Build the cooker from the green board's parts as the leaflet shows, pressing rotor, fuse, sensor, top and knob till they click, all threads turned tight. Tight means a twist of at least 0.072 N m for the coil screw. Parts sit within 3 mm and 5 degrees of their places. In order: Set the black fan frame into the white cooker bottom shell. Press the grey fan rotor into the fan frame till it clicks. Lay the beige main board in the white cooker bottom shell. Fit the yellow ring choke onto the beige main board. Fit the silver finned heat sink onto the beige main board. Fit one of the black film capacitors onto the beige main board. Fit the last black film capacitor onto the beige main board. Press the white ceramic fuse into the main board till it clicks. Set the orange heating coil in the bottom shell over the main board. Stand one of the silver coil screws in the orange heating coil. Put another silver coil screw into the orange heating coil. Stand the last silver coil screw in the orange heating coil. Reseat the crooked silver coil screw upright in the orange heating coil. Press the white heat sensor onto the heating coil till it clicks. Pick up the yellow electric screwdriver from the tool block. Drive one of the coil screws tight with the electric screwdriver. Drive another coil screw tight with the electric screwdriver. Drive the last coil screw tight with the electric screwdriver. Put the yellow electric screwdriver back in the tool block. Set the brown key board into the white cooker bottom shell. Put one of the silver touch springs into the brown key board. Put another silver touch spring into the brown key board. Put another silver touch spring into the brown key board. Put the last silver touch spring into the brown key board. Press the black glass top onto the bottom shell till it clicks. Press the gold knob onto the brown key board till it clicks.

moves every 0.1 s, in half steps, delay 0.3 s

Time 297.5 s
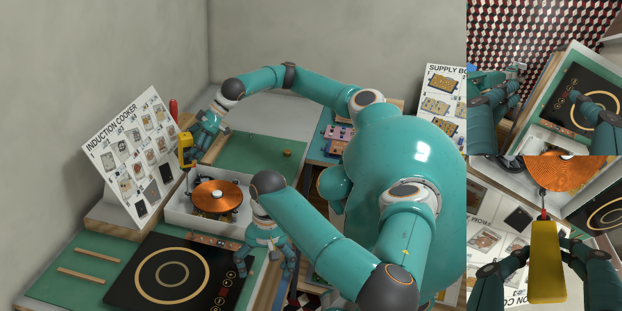C534 R464693541440577476537500407035t500474645i512527646m488526646e547661612 L518696425501600500401501489078t500548646i512453647m488453647e557642363

hold
R501512502
hold
hold
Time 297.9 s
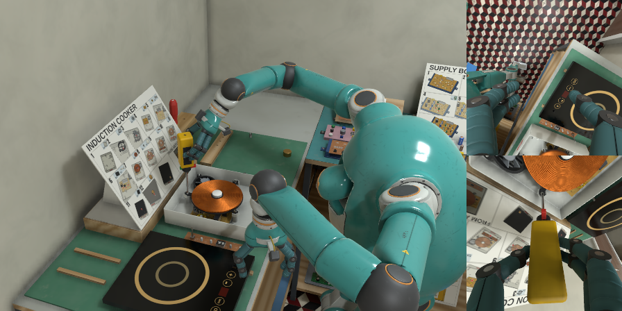C534 R464693541440577476537500407035t500475645i512527646m488526646e547661612 L518696425501600500401501489078t500548646i512453647m488453647e557642363

hold
R498514501
hold
R501512502
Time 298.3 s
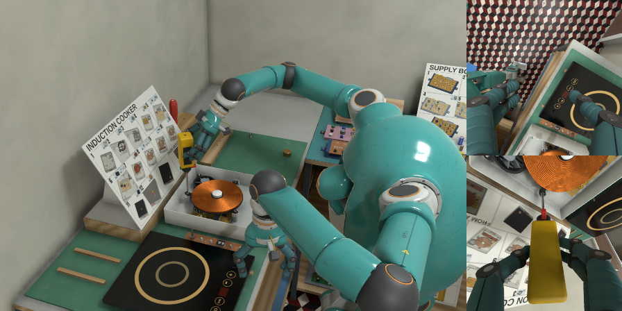C534 R464693541440577476537500407035t500474645i512527646m488526646e547661612 L518696425501600500401501489078t500548646i512453647m488453647e557642363

hold
hold
R500514500
hold
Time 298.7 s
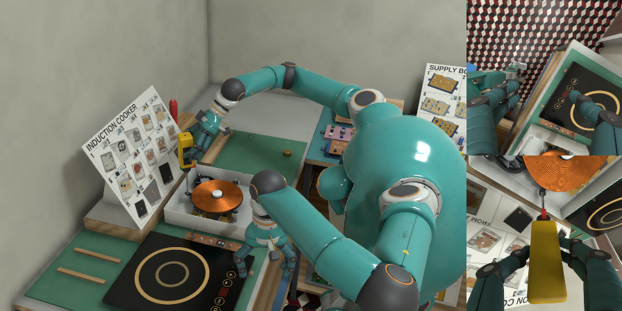C534 R464693541440577476537500407035t500474645i512527646m488526646e547661612 L518696425501600500401501489078t500548646i512453647m488453647e557642363

hold
R501512502
hold
hold
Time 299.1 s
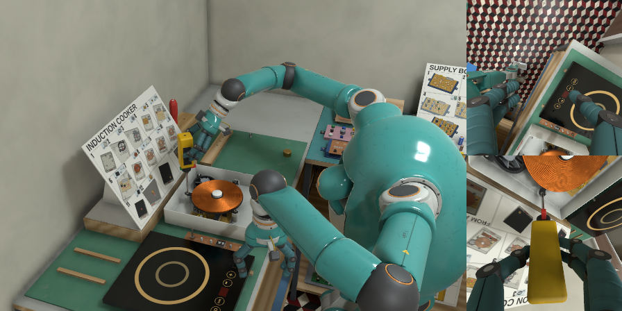C534 R464693541440576476537500407035t500474645i512527646m488526646e547661612 L518696425501600500401501489078t500548646i512453647m488453647e557642363

hold
hold
R500514500
hold
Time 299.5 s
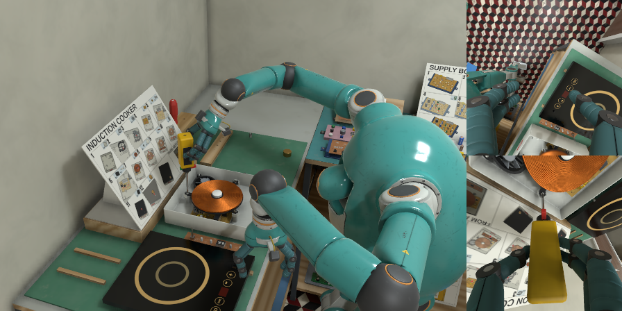C534 R464693541440577476537500407035t500474645i512527646m488526646e547661612 L518696425501600500401501489078t500548646i512453647m488453647e557642363

hold
R499512503
hold
R501514502
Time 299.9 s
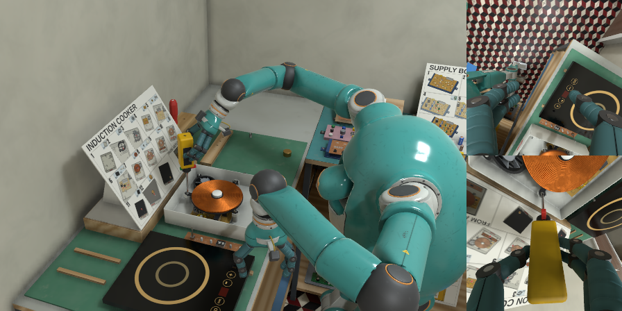C534 R464693541440576476537500407035t500474645i512527646m488526646e547661612 L518696425501600500401501489078t500548646i512453647m488453647e557642363

hold
hold
hold
hold
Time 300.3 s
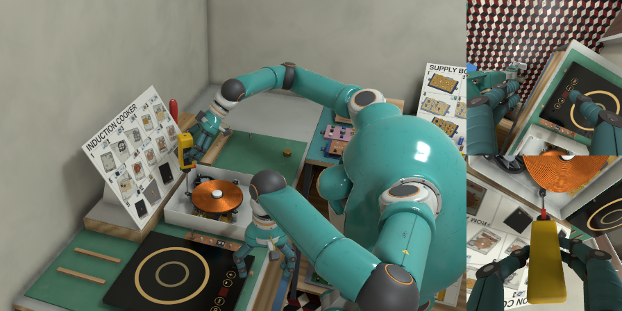C534 R464693541440577476537500407035t500474645i512527646m488526646e547661612 L518696425501600500401501489078t500548646i512453647m488453647e557642363

hold
hold
R499512503
R499514503
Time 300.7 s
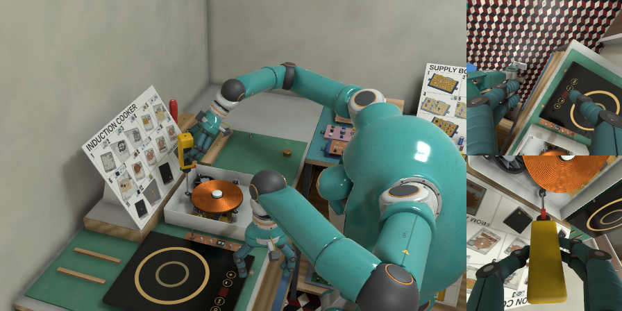C534 R464693541440576476538500407035t500474645i512527646m488526646e547661612 L518696425501600500401501489078t500548646i512453647m488453647e557642363

hold
hold
hold
R500508506498494496500
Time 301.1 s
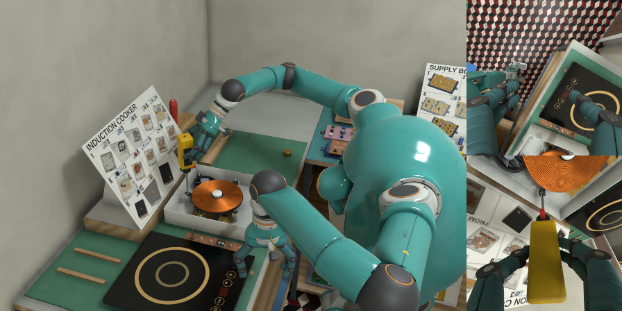C534 R464694540440576475539501408035t500474645i512526646m488526646e547661612 L518696425501600500401501489078t500548646i512453647m488453647e557642363

R499504507498484496500
R499500507499488498500
R501492502
R506466498
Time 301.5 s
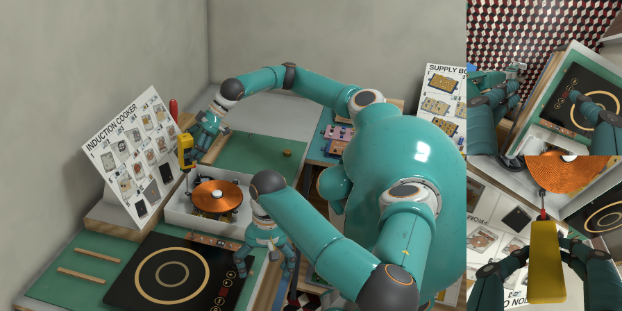C534 R464693541443577471545500411035t500474645i512527646m488526646e548661613 L518696425501600500401501489078t500548646i512453647m488453647e557642363

R514440492500498500500
R542450476500486500500
R574478458499474498500
R590498451501468497500
